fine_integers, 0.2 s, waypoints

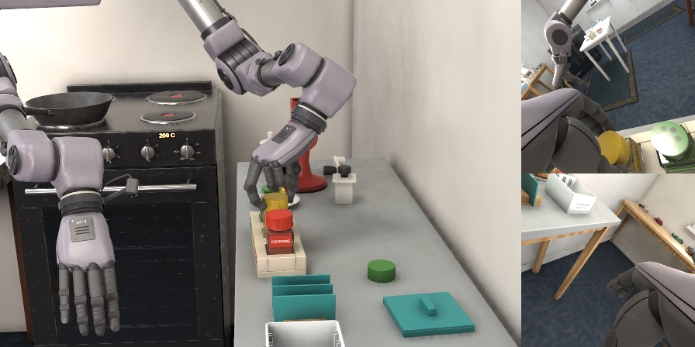R 621 41 861, 0 0 -100, 100 0 0, 96, tips 15 -12 123, 26 105 124, 5 106 125, -16 106 122, -40 102 103. L 465 357 938, 0 0 -100, -16 99 0, 42, tips 17 -18 124, 23 -74 125, 5 -75 125, -12 -43 55, -28 -40 50. Base. Camera 1597 6 1352, -92 26 -30, 28 96 -2
62079,4149,86059,-22211,-22216,2,9600,1501,-1206,12306,2592,10542,12444,500,10633,12532,-1610,10618,12174,-3972,10202,10319,46520,35695,93826,-2575,31299,-30,4183,1652,-1781,12449,2295,-7427,12522,500,-7500,12463,-1180,-4308,5529,-2779,-4036,5047,0,0,0

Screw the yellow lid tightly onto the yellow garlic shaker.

62087,4128,86069,-22211,-22220,0,9600,1499,-1201,12307,2591,10539,12445,500,10631,12533,-1610,10615,12175,-3972,10200,10320,46547,35669,93846,-7100,30615,24,4833,1653,-1332,12448,2345,-7878,12522,500,-7945,12508,-1175,-4260,5675,-2769,-3990,5144,-2,-2,0
